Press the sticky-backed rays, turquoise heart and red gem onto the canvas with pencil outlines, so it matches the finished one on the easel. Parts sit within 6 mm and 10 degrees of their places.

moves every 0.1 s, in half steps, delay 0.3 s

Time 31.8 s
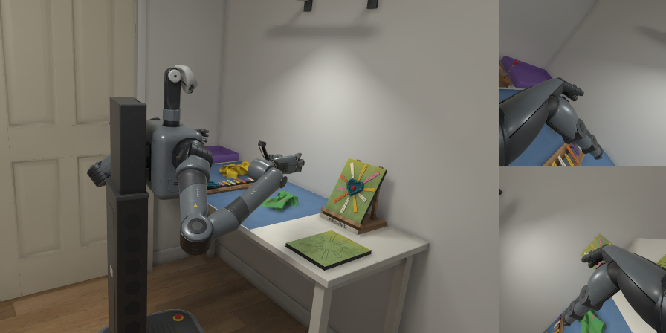C516 R535596631498506600600498502096t517487622i529606624m506607625r482607621e466630517 L447608756599512508507511401096t517513622i529394624m506393625r482393621e348637666

hold
Rm500498500
Rm500481499r501490501
Rm500456486r504458495
Ri500499500m500444464r505437468
Rm500457457r504447448
Rm500480468r501475453
Rr500495475
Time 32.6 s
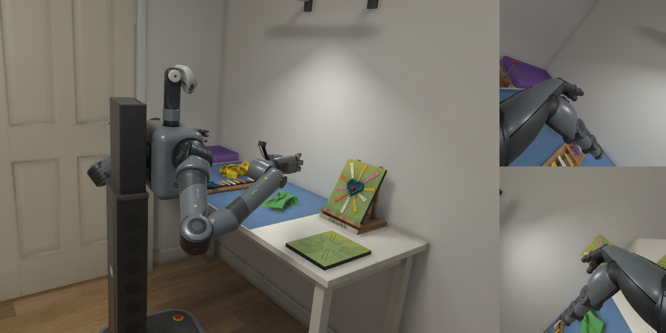C516 R535596631498506600600498502081t517487622i529606624m506564611r486565615e466630517 L447608756599512508507511401096t517513622i529394624m506393625r482393621e348637666

Rm500498493r500500492
Rm500500495r500500497
R500496500 L500496500
R500484500e500484500 L500484500e500484500
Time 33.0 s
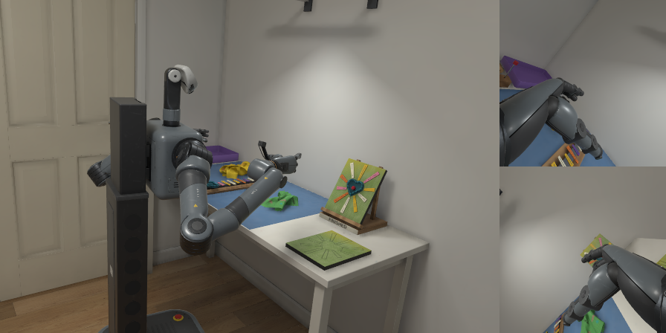C516 R535596631498506600600498502071t517487622i529605624m506544579r487540568e466630517 L447608756599512508507511401096t517513622i529394624m506393625r482393621e348637666

R500470500e498468500 L500470500e500468498
R500456500e500458500 L500456500e500458500
R500448500e506456501 L500448500e497456507
R500448500e506456501 L500448500e497456507
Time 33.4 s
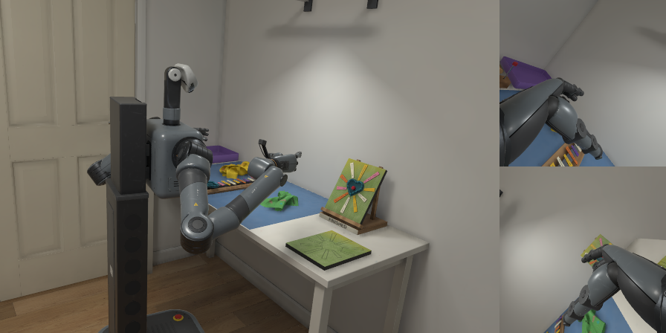C516 R535592631498506600600498502071t517487622i529605624m506544575r487540567e467626517 L447605756599512508507511401096t517513622i529394624m506393625r482393621e348634666

R500454500e502458500 L500456500e498458502
R500460500e500460500 L500460500e500460500
R500462500e498460500 L500462500e500460500
R500460500e500460500 L500460500e500460500
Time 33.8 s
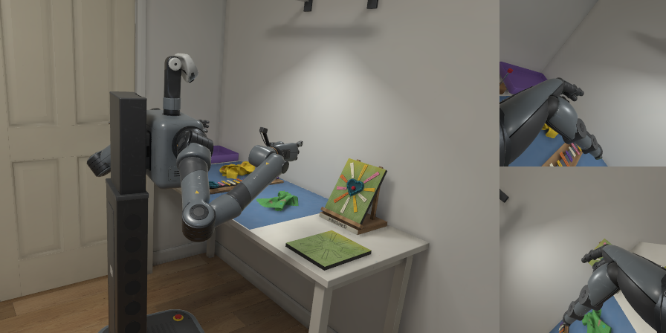C516 R535581631498506600600498502071t517487622i529605624m506544575r487540567e468617517 L447594756599512508507511401096t517513622i529394624m506393625r482393621e347625667

R500460500e500460500 L500460500e500460500
R498462500e498462500 L500462500e502462498
R500462500e498460500 L500462500e502460498
R500468500e494460499 L500468500e503460493
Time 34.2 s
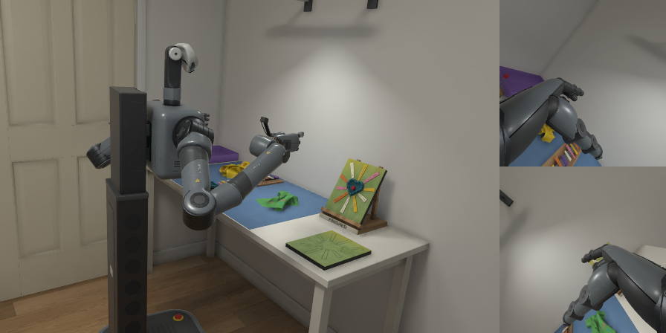C516 R535573631498506600600498502071t517487622i529605624m506544575r487540567e468608517 L447585756599512508507511401096t517513622i529394624m506393625r482393621e347616667

R500480500e492468500 L500482500e504470491
R500492500
hold
hold
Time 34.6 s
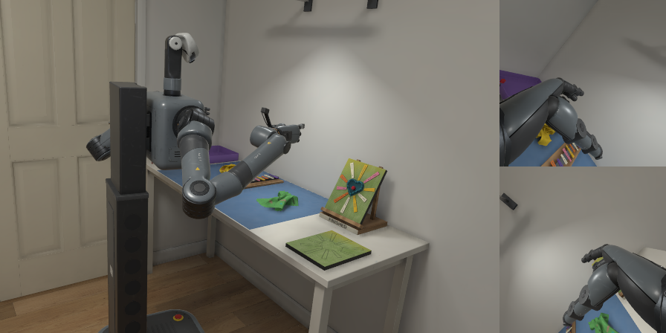C516 R535566631498506600600498502071t517487622i529605624m506544575r487540567e466600517 L447579756599512508507511401096t517513622i529394624m506393625r482393621e348608666

hold
L500498500
B500500502
B500500508
B500500517
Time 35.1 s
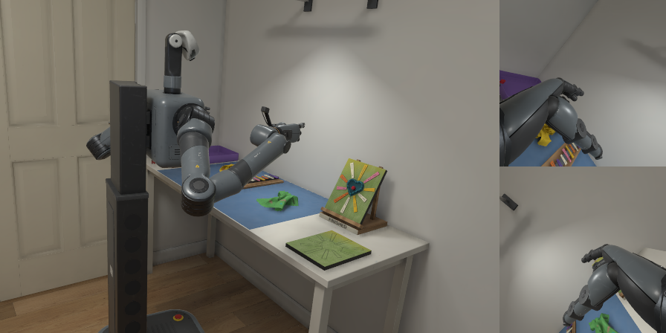C516 R535566631498506600600498502071t517487622i529605624m506544575r487540567e466600517 L447579756599512508507511401096t517513622i529394624m506393625r482393621e348608665

B500500528
R500500502 L498500500 B500500537
R498500502 B500500545
L498500500 B500500552
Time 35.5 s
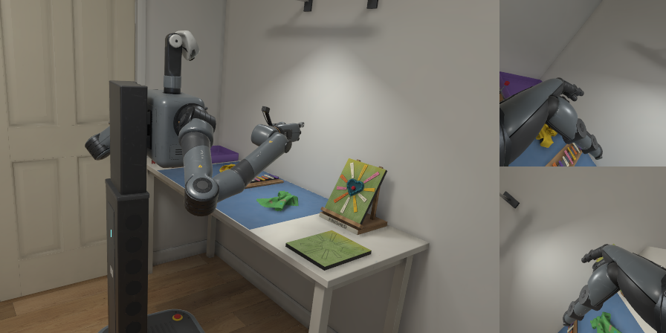C516 R535566636493506600600498507071t517487622i529605624m506544575r487540567e471600519 L441579757598512512511511401096t517513622i529394624m506393625r482393621e346608663

B500500559
R500500502 L498500500 B500500566
B500500571
L498500500 B500500576
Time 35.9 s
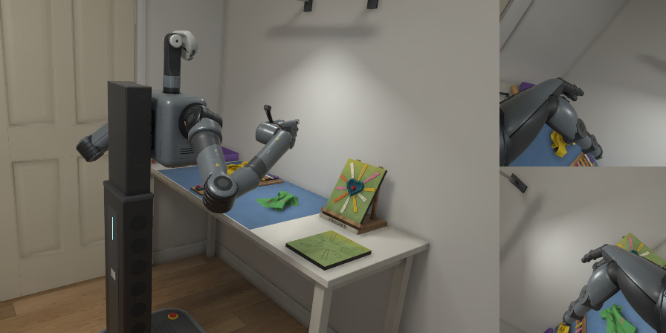C516 R531566654478506597598498522071t517487622i529605624m506544575r487540567e485600528 L420579759595512527526511404096t517513622i529394624m506393625r482393621e340608651

B500500580
B500500582
B500500582
B500500583
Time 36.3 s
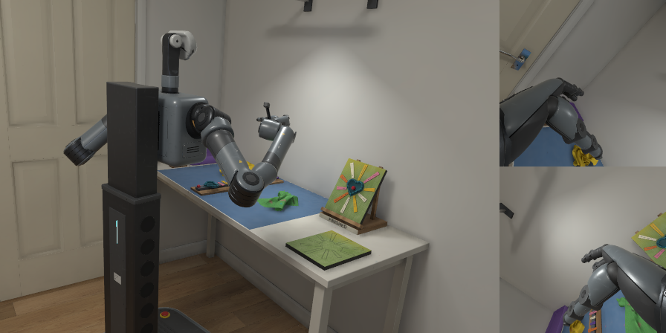C516 R520566679457506590590498543071t517487622i529605624m506544575r487540567e504600546 L388579757587512548547511412096t517513622i529394624m506393625r482393621e335608633

B500500582
B500500580
B500500577
B500500573
